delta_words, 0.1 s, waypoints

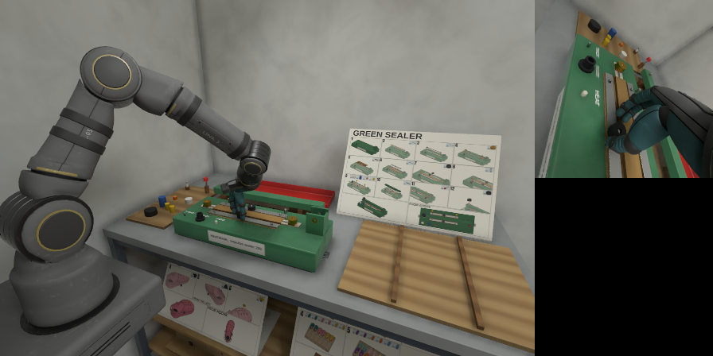R -92 356 690, 0 100 1, -45 -1 89, 32, tips 11 16 105, 20 60 106, 6 61 106. Base. Camera 437, -1 34 94, 100 3 0

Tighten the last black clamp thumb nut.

R left 19 away 13 tipaway 0 close 2t502502500i500500500m500501500 B500500500
